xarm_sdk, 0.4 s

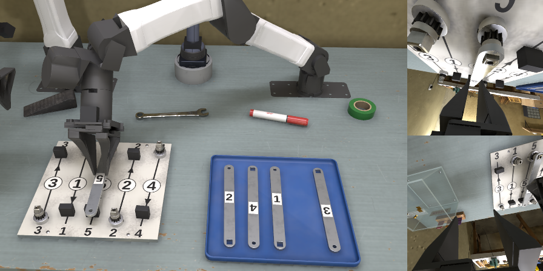R 369 -352 991, 26 0 -97, 2 100 1, 75. L 409 -153 866, 69 1 -72, -1 100 0, 19. Camera 992 74 1468, -75 -4 -66, -4 100 -1
right.set_servo_cartesian([368.8, -352.5, 990.8, 179.6, 14.9, 178.7])
right.set_gripper_position(850)
left.set_servo_cartesian([409.5, -153.1, 866.2, 179.8, 43.8, -179.8])
left.set_gripper_position(220)

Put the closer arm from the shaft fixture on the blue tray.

right.set_servo_cartesian([369.0, -352.4, 990.8, 179.6, 15.0, 178.7])
left.set_servo_cartesian([409.5, -154.9, 866.4, 179.5, 43.6, -181.2])
left.set_gripper_position(107)
